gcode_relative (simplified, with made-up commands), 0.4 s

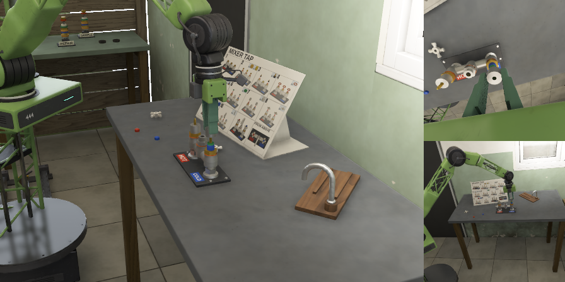R 943 -233 127, 7 -7 -100, 71 -70 10, 26. Base. Camera 1435 -1300 616, -38 83 -40, 91 42 0

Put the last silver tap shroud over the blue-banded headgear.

G91 G1 X0.0 Y0.0 Z-18.7 A0.0 B0.0 C0.0 S19.1
